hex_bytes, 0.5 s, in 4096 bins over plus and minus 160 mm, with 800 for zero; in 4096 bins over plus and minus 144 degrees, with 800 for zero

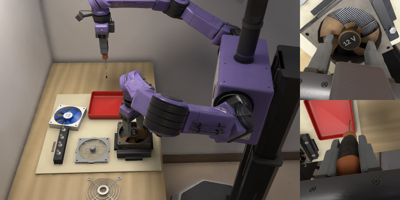R -171 683 1146, 1 100 -1, -4 1 100, 30. L -44 863 872, 0 100 0, 67 0 74, 56. Camera 948, 1 64 77, 100 -2 0

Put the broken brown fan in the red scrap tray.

800800800800800800C8E8017FF8568007FE800A6E
